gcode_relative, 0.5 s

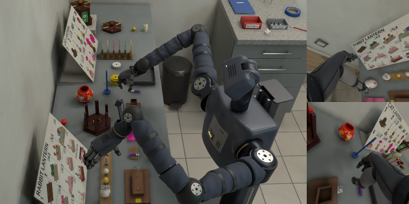R 322 -618 71, 0 1 -100, 67 -74 -1, 19, tips 15 23 124, 15 71 125, 6 43 74, -10 40 66, -21 39 60. L 610 19 342, 0 0 -100, -100 0 0, 96, tips 15 12 123, 21 -106 124, 4 -106 125, -13 -107 122, -28 -104 102. Base. Camera 804 872 1429, -30 -67 -68, -93 35 6

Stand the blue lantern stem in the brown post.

T1 G91 G1 X-8.9 Y-20.8 Z-30.0 A-0.3 B0.1 C-4.1 S19.2
